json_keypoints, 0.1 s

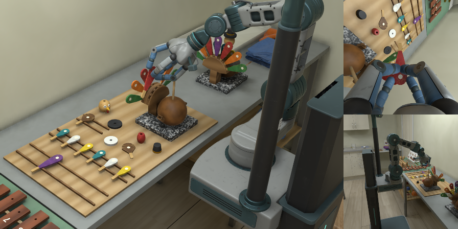R 458 -3 262, 54 45 -71, 79 3 62, 25, tips 0 -13 156, 9 0 157, 0 32 157, -34 0 157. Base. Camera -515 1151 1114, 51 -66 -56, -76 -64 6
{"arm": {"points": [393.3, -56.8, 347.5, 440.5, -3.4, 248.3, 476.1, -2.0, 276.3], "thumb": [0.0, -12.7, 156.3], "index": [9.1, 0.0, 156.7], "middle": [0.0, 31.6, 157.0], "ring": [-33.5, 0.0, 156.9]}, "base": [0.0, 0.0, 0.000]}

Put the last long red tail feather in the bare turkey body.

{"arm": {"points": [403.2, -101.5, 356.7, 463.9, -54.7, 263.2, 485.3, -50.9, 283.9], "thumb": [0.0, -11.3, 155.5], "index": [6.0, 0.0, 155.0], "middle": [0.0, 28.3, 156.1], "ring": [-30.6, 0.0, 155.8]}}
